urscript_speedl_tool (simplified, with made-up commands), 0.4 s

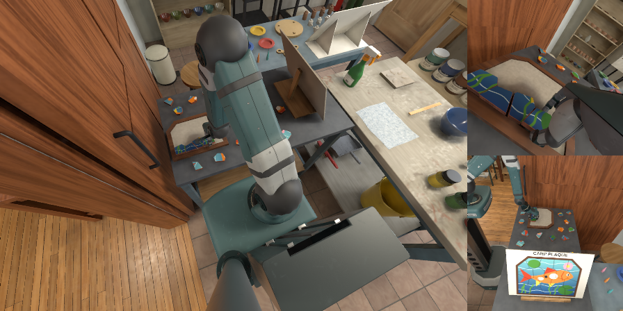R -128 785 467, -12 99 -12, -31 7 95, 26, tips 15 17 124, 15 72 126, 7 44 69. Base. Camera 817, 0 90 43, 100 0 0

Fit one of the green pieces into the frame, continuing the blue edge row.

speedl(in_tool([0.002, 0.000, 0.004, 0.00, 0.00, 0.00]), a=5)
rq_move(225)
set_thumb([0.000, -0.003, 0.001])
set_index([0.000, 0.000, 0.000])
set_middle([0.000, 0.000, 0.000])
set_base([0.000, 0.000, 0.000])
